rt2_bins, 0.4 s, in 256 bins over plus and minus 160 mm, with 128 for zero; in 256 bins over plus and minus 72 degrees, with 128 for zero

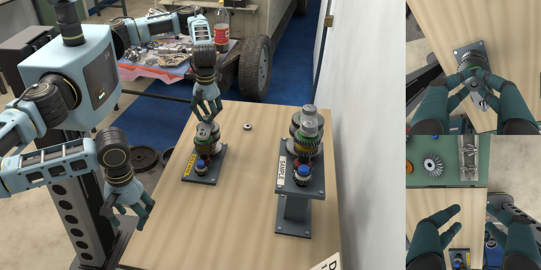R 322 -384 166, 0 0 -100, -100 5 0, 43, tips 19 -30 131, 19 29 131, -19 30 131, -19 -30 131. L 427 69 172, 0 0 -100, 93 -38 0, 5, tips 19 11 131, 19 -10 131, -19 -14 130, -19 16 131. Base. Camera 633 -892 828, -18 78 -60, 98 19 -5

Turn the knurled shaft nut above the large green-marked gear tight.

0 128 128 128 128 128 128 157 128 128 128 128 128 128 128 128 128 128 128 128 128 128 128 128 128 49 255 128 126 127 128 132 125 128 132 126 128 124 126 128 128 128
